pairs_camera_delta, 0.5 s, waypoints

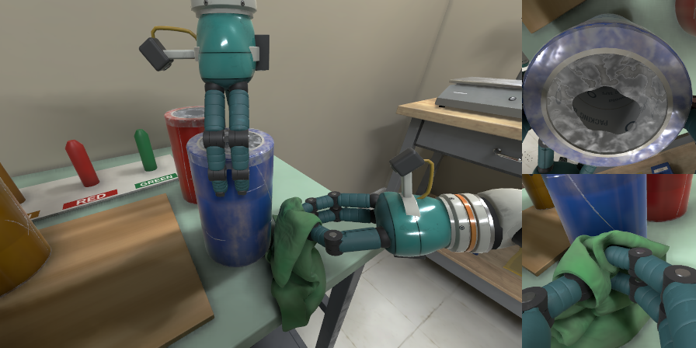R 60 63 284, -92 8 39, 34 -36 87, 0, tips 0 -10 144, 12 4 145, -12 5 145. L -33 -22 272, 1 87 50, -3 -50 87, 98, tips 0 57 146, 12 -59 147, -12 -57 147. Base. Head -2 30. Camera 265, 0 -87 -50

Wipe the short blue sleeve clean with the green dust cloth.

R: position x=-29 y=-19 z=-1 rotation rx=-0.5 ry=+0.0 rz=+0.1 thumb thumb_x=+0 thumb_y=+27 thumb_z=-16 index index_x=+0 index_y=-19 index_z=-11 middle middle_x=+0 middle_y=-21 middle_z=-12 | L: position x=+0 y=+3 z=+1 rotation rx=+0.0 ry=+2.6 rz=+1.5 grip=-15 thumb thumb_x=+0 thumb_y=-35 thumb_z=-3 index index_x=+0 index_y=+27 index_z=+0 middle middle_x=+0 middle_y=+27 middle_z=+0 | base forward=-1 left=+0 turn_left=+0.0
